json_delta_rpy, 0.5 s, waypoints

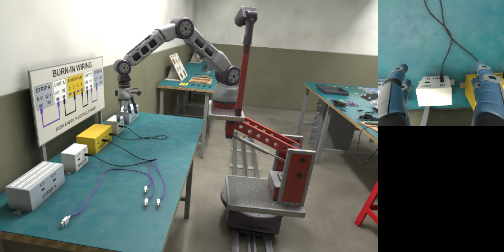R 808 370 112, -10 1 -99, 11 99 0, 126, tips 18 -74 147, 18 74 147, -18 74 147, -18 -74 147. Base. Camera 401 1726 570, 5 -94 -34, -99 -8 6

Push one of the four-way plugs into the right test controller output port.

{"arm": {"position": {"x": 0.3, "y": 0.3, "z": 0.1}, "thumb": {"thumb_x": 0.1, "thumb_y": 0.1, "thumb_z": 0.1}, "index": {"index_x": 0.0, "index_y": -0.1, "index_z": 0.1}, "middle": {"middle_x": 0.0, "middle_y": 0.2, "middle_z": -0.1}, "ring": {"ring_x": 0.0, "ring_y": 0.1, "ring_z": 0.1}}, "base": {"forward": 0.6, "left": 12.0, "turn_left": 0.0}}
